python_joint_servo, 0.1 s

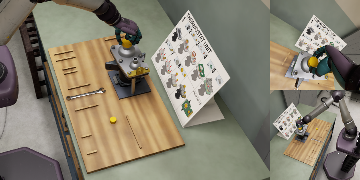R joints 20 39 41 102 98 -33 -97, 609 72 1039, 0 0 -100, 99 -17 0, 37, tips 16 21 124, 23 73 126, 6 73 125, -10 43 56, -22 42 51. Torso joints 782. Base. Camera 175 -1045 2104, 26 61 -75, 94 -35 5
arm.servo_j([0.357, 0.689, 0.708, 1.774, 1.705, -0.578, -1.694])
arm.gripper.move(0.037)
arm.move_thumb(0.016, 0.021, 0.124)
arm.move_index(0.023, 0.073, 0.126)
arm.move_middle(0.006, 0.073, 0.125)
arm.move_ring(-0.010, 0.043, 0.056)
arm.move_little(-0.022, 0.042, 0.051)
torso.move(0.782)
base.move(0.000, 0.000, 0.000)

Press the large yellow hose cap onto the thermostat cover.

arm.gripper.move(0.039)
arm.move_thumb(0.016, 0.019, 0.124)
arm.move_index(0.023, 0.075, 0.126)
arm.move_middle(0.006, 0.075, 0.125)
